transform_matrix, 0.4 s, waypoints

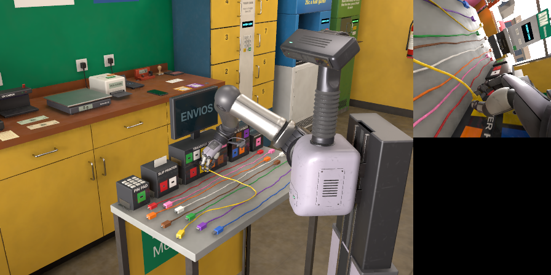R 356 -451 900, 21 -15 -97, 69 72 4, 11, tips 13 28 104, 20 49 106, 6 54 106, -9 37 47. Base. Camera 421 1058 1617, -4 -93 -36, -100 4 -1
matrix: -0.694 0.688 0.211 0.356 0.673 0.725 -0.147 -0.451 -0.255 0.040 -0.966 0.900; gripper: 0.011; thumb: 0.013 0.028 0.104; index: 0.020 0.049 0.106; middle: 0.006 0.054 0.106; ring: -0.009 0.037 0.047
base: 0.000 0.000 0.000

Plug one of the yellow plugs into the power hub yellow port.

matrix: -0.695 0.688 0.211 0.356 0.673 0.725 -0.145 -0.449 -0.253 0.041 -0.967 0.902; gripper: 0.021; thumb: 0.012 0.021 0.105; index: 0.021 0.056 0.106; middle: 0.006 0.060 0.106; ring: -0.009 0.036 0.048
